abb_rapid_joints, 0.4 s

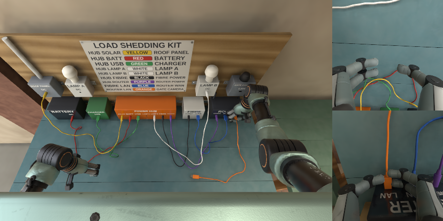R joints 29 15 47 14 -79 -101, 539 -373 34, -1 2 -100, -2 100 2, 7, tips 0 -14 129, 12 8 129, -12 13 131. L joints -31 32 118 27 -84 -75, 260 340 77, 0 0 -100, 0 100 0, 36, tips 0 27 129, 12 -26 130, -12 -26 130. Torso joints 910. Base. Head 0 58. Camera 116 0 817, 52 0 -85, 0 -100 0
T_ROB_R: MoveAbsJ [29.3,14.5,47.3,13.7,-78.7,-101.5], vmax, fine, tool0;
T_ROB_R: g_MoveTo 7.3;
T_ROB_R: Set_thumb [0.0,-14.1,129.0];
T_ROB_R: Set_index [11.5,7.6,129.3];
T_ROB_R: Set_middle [-11.5,13.1,130.5];
T_ROB_L: MoveAbsJ [-30.6,31.5,118.4,27.0,-84.4,-75.5], vmax, fine, tool0;
T_ROB_L: g_MoveTo 36.4;
T_ROB_L: Set_thumb [0.0,27.3,129.2];
T_ROB_L: Set_index [11.5,-26.0,130.5];
T_ROB_L: Set_middle [-11.5,-26.3,130.3];
Set_torso [910.0];
Set_base [0.0,0.0,0.0];
Set_head [0.0,58.5];

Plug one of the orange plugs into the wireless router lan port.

T_ROB_R: MoveAbsJ [32.5,13.9,42.8,12.5,-76.9,-101.7], vmax, fine, tool0;
T_ROB_R: g_MoveTo 0.0;
T_ROB_R: Set_thumb [0.0,4.7,115.5];
T_ROB_R: Set_index [11.5,-6.5,120.4];
T_ROB_R: Set_middle [-11.5,-3.0,120.5];
T_ROB_L: MoveAbsJ [-30.2,31.2,118.1,26.8,-84.8,-75.7], vmax, fine, tool0;
T_ROB_L: g_MoveTo 36.5;
T_ROB_L: Set_thumb [0.0,27.2,129.2];
T_ROB_L: Set_index [11.5,-26.1,130.4];
T_ROB_L: Set_middle [-11.5,-27.3,130.3];
Set_base [0.1,0.2,0.0];
Set_head [-0.1,58.3];
